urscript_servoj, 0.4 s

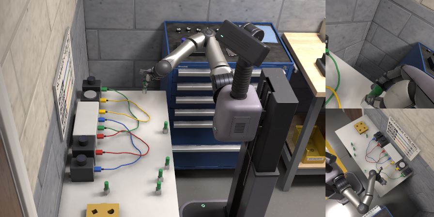R joints 169 72 13 133 65 95 -36, 410 -336 122, 35 0 -94, 0 -100 0, 9, tips 13 27 104, 20 48 105, 4 49 105, -8 35 47. Torso joints 725. Base. Camera 485 1264 1311, -8 -76 -64, -100 6 5
servoj([2.9527, 1.2651, 0.2213, 2.3252, 1.1321, 1.6586, -0.6209])
rq_move(228)
set_thumb([0.013, 0.027, 0.104])
set_index([0.020, 0.048, 0.105])
set_middle([0.004, 0.049, 0.105])
set_ring([-0.008, 0.035, 0.047])
set_torso([0.725])
set_base([0.000, 0.000, 0.0000])

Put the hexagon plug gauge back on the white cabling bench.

servoj([2.8263, 1.1613, 0.3167, 2.2933, 1.1864, 1.6064, -0.5556])
rq_move(255)
set_thumb([0.014, 0.040, 0.100])
set_index([0.019, 0.044, 0.103])
set_middle([0.004, 0.042, 0.102])
set_ring([-0.008, 0.035, 0.048])
set_base([0.000, 0.000, 0.0006])
